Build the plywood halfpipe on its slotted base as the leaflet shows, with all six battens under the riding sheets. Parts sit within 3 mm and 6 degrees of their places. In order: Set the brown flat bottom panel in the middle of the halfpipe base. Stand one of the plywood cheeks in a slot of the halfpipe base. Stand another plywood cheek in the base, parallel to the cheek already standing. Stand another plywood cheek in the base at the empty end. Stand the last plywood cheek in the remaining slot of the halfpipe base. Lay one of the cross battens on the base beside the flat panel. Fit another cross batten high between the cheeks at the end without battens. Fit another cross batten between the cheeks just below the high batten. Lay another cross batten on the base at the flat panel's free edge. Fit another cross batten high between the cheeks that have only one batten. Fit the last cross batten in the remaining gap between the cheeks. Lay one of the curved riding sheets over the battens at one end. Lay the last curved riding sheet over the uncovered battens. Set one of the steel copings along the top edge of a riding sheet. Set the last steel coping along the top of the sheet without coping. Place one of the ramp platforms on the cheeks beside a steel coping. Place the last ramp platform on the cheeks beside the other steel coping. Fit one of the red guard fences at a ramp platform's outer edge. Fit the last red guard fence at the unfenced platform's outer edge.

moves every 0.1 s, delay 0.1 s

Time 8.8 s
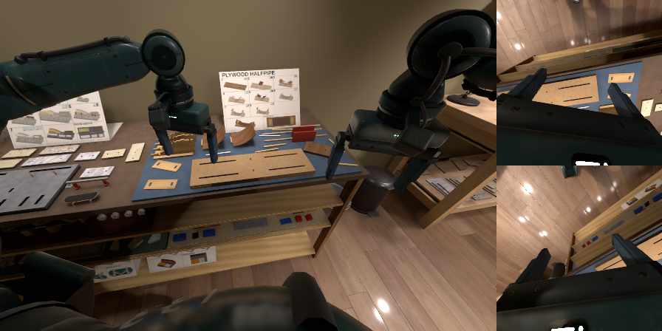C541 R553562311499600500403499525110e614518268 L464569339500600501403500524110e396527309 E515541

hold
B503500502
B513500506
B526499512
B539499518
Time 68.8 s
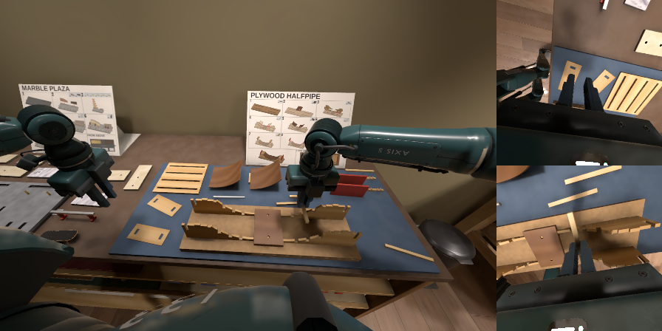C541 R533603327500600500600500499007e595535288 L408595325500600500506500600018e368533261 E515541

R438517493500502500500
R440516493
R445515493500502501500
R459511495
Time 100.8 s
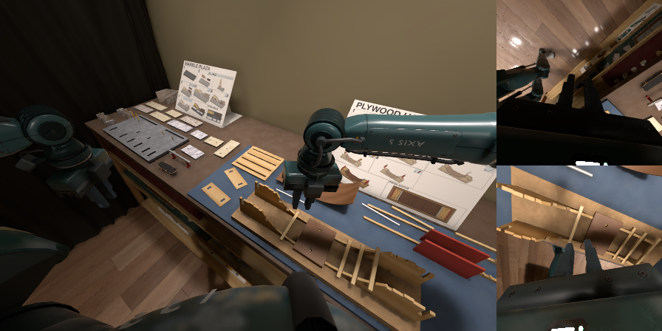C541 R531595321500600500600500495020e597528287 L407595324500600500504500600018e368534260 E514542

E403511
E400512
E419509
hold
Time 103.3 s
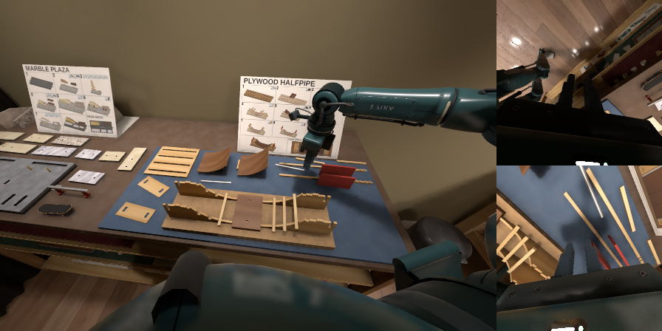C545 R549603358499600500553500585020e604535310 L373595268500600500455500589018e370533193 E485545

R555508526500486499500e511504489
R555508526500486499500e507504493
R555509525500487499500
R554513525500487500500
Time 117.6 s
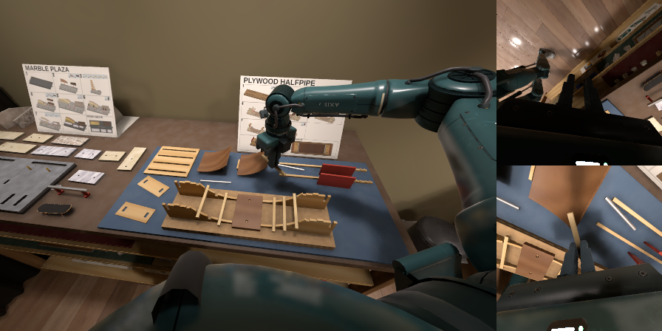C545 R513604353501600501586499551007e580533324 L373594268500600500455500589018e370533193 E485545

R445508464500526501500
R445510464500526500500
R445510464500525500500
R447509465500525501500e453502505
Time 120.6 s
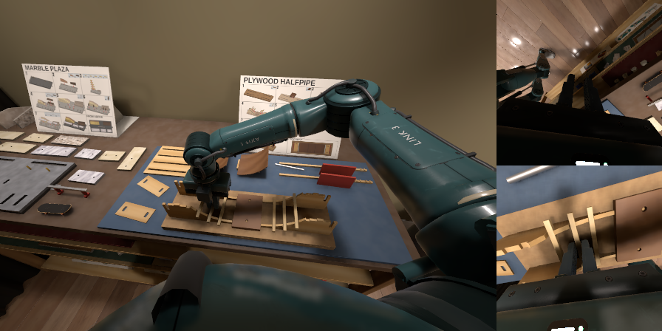C545 R472616327499600501599501487019e545540329 L373594268500600500455500589018e370533193 E485545

hold
hold
R500495500
R500489500
R500480501
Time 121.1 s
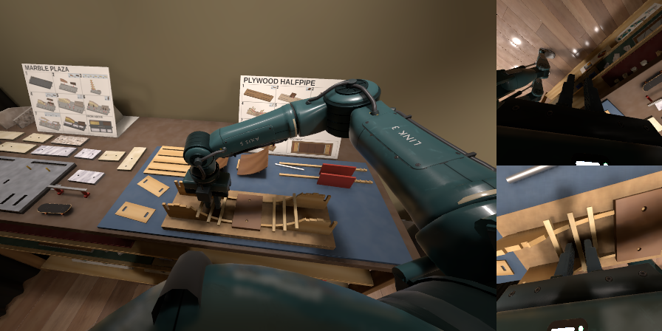C545 R472616326499600500599501487020e545540329 L373594268500600500455500589018e370533193 E485545

R501473501
R504470504500500501500
R509473509500500503500
R519482519501500508500
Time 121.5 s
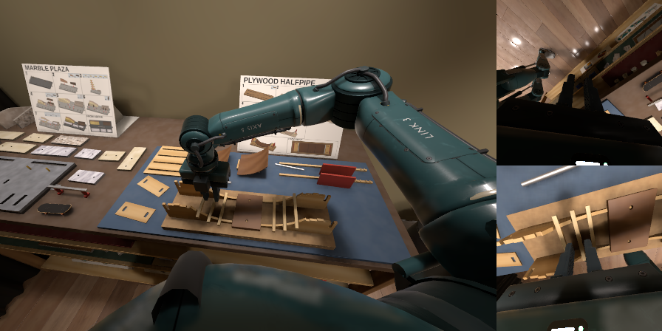C545 R473606327499600500599502487020e547535329 L373594268500600500455500589018e370533193 E485545

R530491530502500512500
R538498538502500515500
R542501541501500517500
R543503542502500517500
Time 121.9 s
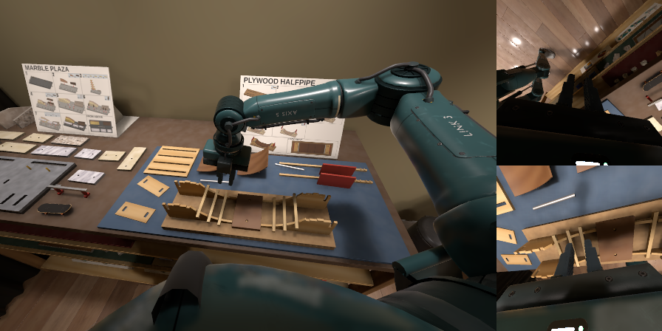C545 R484600338483598503598517488020e567535328 L373594268500600500455500589018e370533193 E485545

R543503543502500517500
R543503543502499517500e547513477
R543504542502499517500
R541507540502500516500
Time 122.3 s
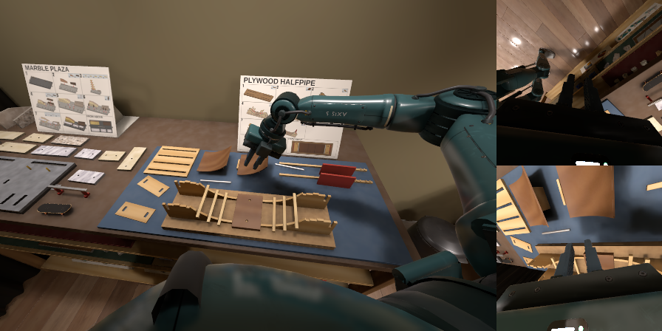C545 R502601357458591505590542489020e590541319 L373594268500600500455500589018e370533193 E485545

R537510537502500515500
R528510528502500511500
R518508518501500507500
R508503509501499504500
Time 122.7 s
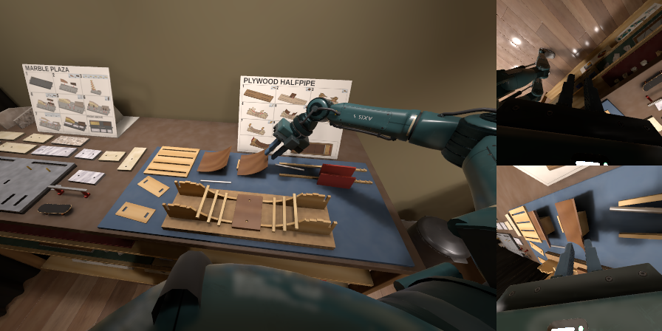C545 R518605373439579507579561490020e599549312 L373594268500600500455500589018e370533193 E485545

hold
R500500500
hold
hold
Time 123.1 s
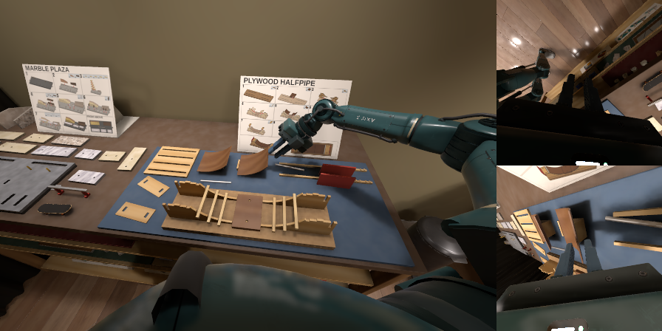C545 R519606374437578507577563491020e600550312 L373594268500600500455500589018e370533193 E485545

hold
R495502501500501500500
R491505501500501501500
R489509501
R491510501
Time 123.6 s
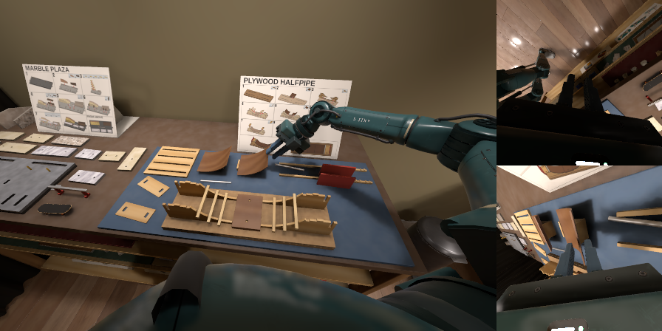C545 R517608374437577508576564490020e598551313 L373594268500600500455500589018e370533193 E485545

R491511501
R491511501
R493508501
R496505501
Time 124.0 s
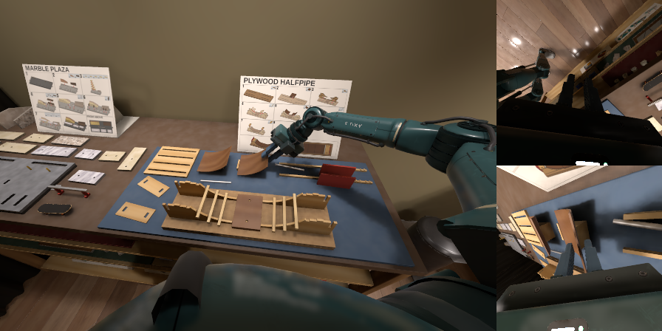C545 R513612375437577508577564490020e596552315 L373594268500600500455500589018e370533193 E485545

hold
hold
R500500500500500500480
hold
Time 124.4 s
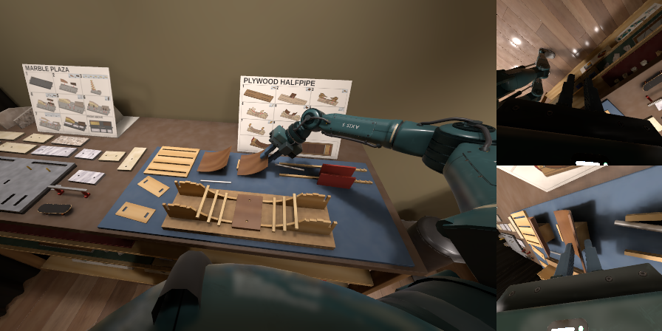C545 R513612375437577508577564490020e595553315 L373594268500600500455500589018e370533193 E485545

hold
hold
hold
hold
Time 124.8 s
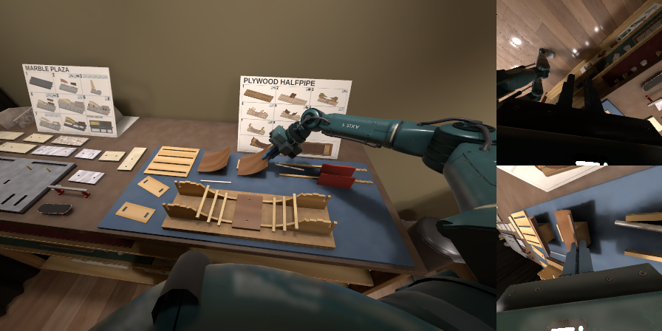C545 R513612375437577508576564491002e595553315 L373594268500600500455500589018e370533193 E485545

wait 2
R501495500
R501489499
R502481495
R504477487
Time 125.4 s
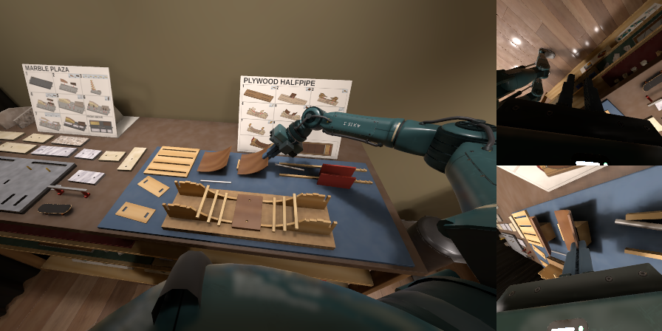C545 R513610375437577508577564490002e595552315 L373594268500600500455500589018e370533193 E485545

R510480471
R516487456
R520493445
R521497440
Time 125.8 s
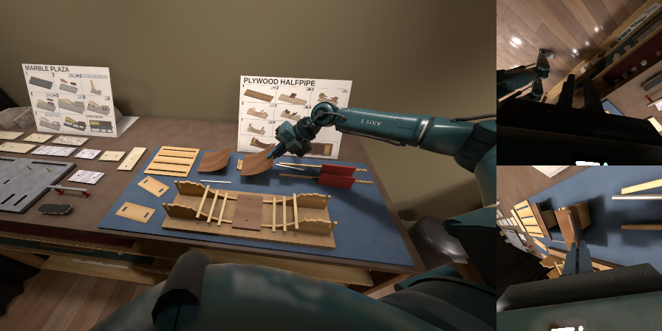C545 R517603364437577508577563491002e605548308 L373594268500600500455500589018e370533193 E485545

R521499437
R521500437
R521501440499499500500
R519504445
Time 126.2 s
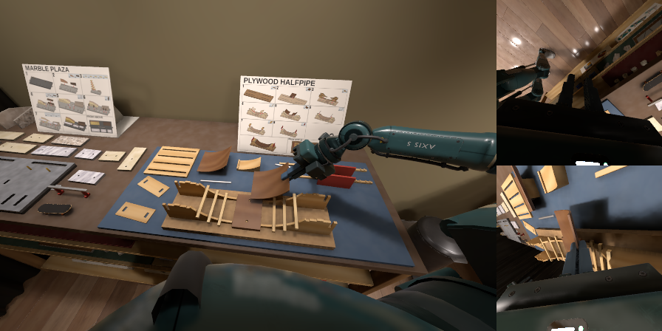C545 R527602335437577508577563491002e622543286 L373594268500600500455500589018e370533193 E485545

R514504459
R509504474
R504503488
hold
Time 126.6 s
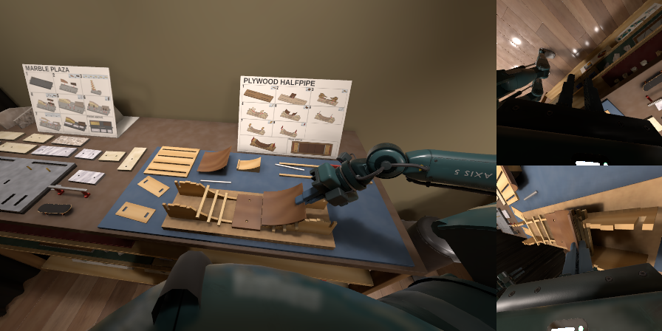C545 R532604321437578507577563491002e626540276 L373594268500600500455500589018e370533193 E485545

hold
hold
R500505501
R500509501501501501500
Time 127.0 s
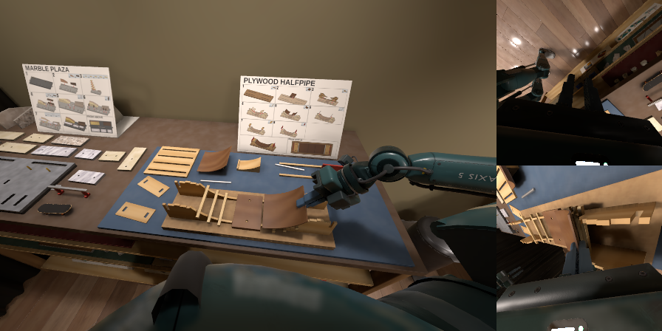C545 R532604320437578507577563491002e627540275 L373594268500600500455500589018e370533193 E485545

R500509500
R500507500
R499505500
R499504500
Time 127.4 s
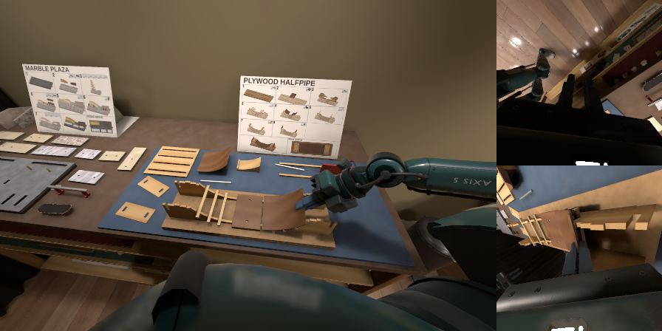C545 R532608320437577508576564491002e626541276 L373594268500600500455500589018e370533193 E485545

hold
hold
hold
R500501500500500500517
hold
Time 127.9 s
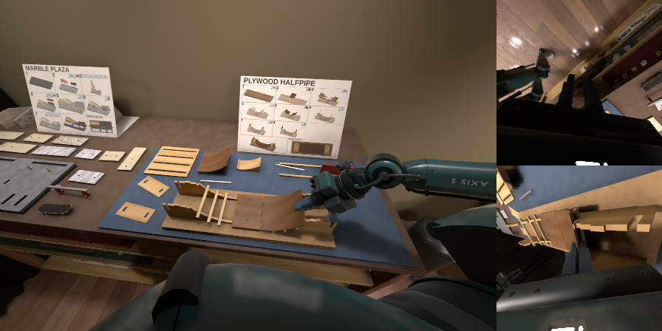C545 R532608320437577508576564491004e626541277 L373594268500600500455500589018e370533193 E485545

hold
hold
hold
hold
R502498500
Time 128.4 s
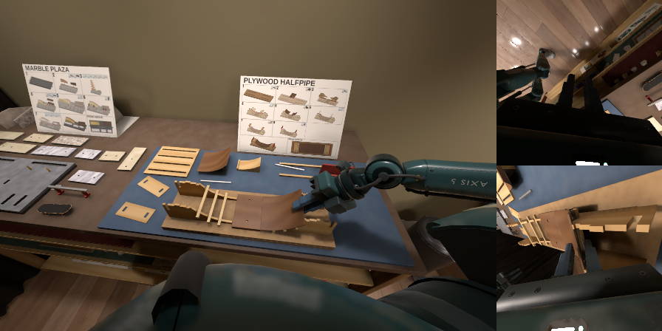C545 R532608320437577508576564491019e626541277 L373594268500600500455500589018e370533193 E485545

R504495499
R506488499
R507481499
R505473499499500499500
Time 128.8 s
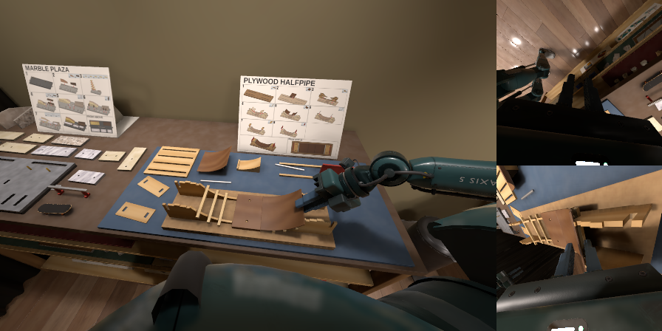C545 R534605320437577508576564491019e627540274 L373594268500600500455500589018e370533193 E485545

R503469500
R501473500e502500494
R500481500e501501497
R499490500500499500500e500501500
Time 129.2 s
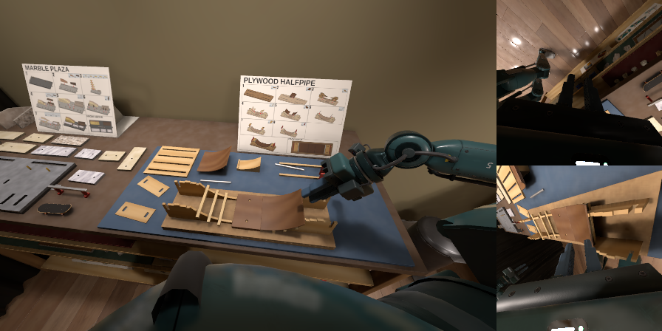C545 R535592319437578508577563490019e628538270 L373594268500600500455500589018e370533193 E485545

Re500500501
hold
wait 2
B501503498
B503508495
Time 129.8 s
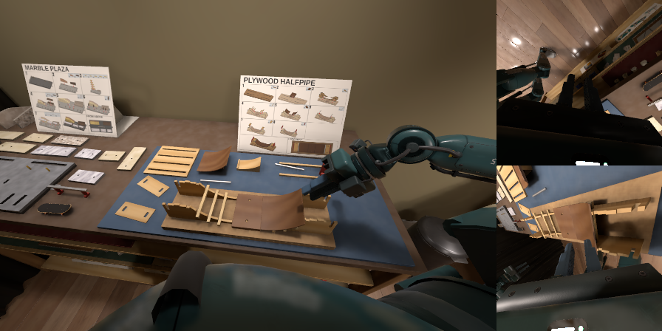C545 R535591319437578507577563491019e628538270 L373594268500600500455500589018e370533193 E485545

B505514492
B506520490
B508525487
B509529484
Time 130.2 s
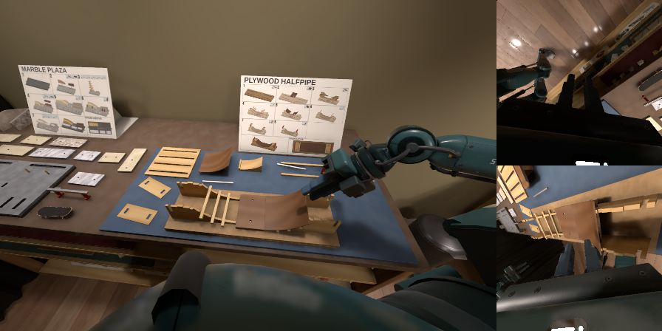C545 R535592319437577507577563491019e627538269 L373594268500600500455500589018e368533193 E485545

B511533482
B512535481
B512536480
B512537480
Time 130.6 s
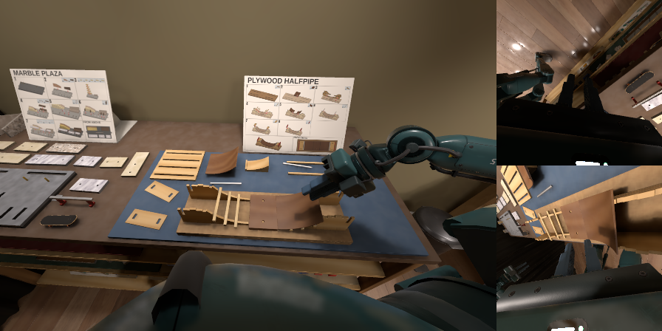C545 R535592319437577507577563491019e628538270 L373594268500600500455500589018e370533193 E485545

B512537480
B512535481
B511532482
B509529484
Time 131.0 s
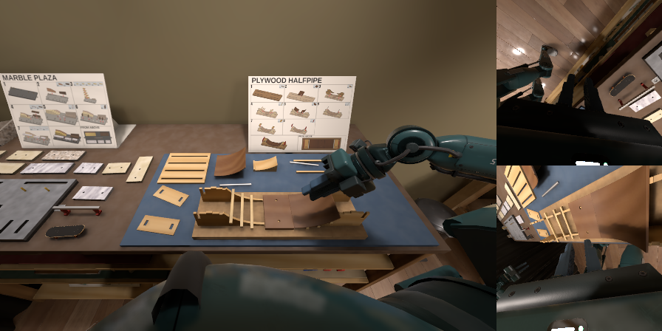C545 R535591319437578507577563491019e628538270 L373594268500600500455500589018e371533193 E485545

B508525486
B507520489
B505515492
B503509495
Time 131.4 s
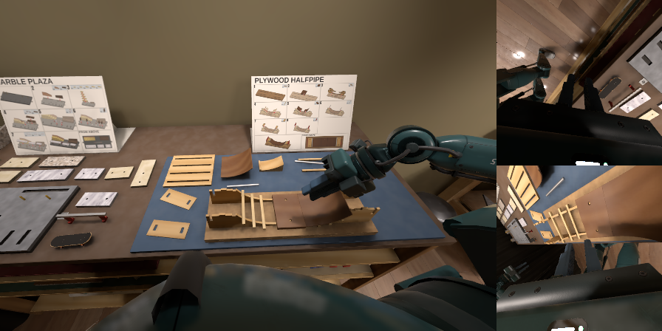C545 R535591319437578507577563491019e628538270 L373594268500600500455500589018e371533193 E485545

hold
hold
R500501501
R497502506
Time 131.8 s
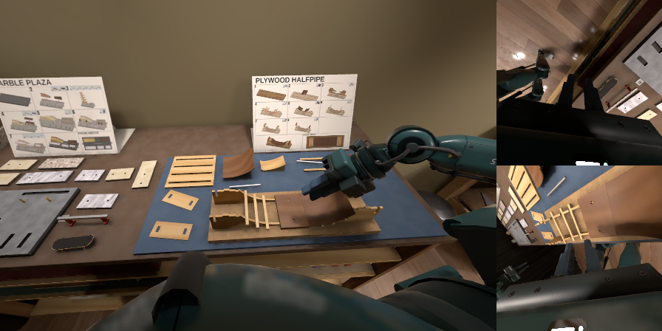C545 R535592319437578507577563491019e628538270 L373594268500600500455500589018e370533193 E485545

R492504514500499501500
R486508527500497502500
R482512538500496503500
R477513545500495503500
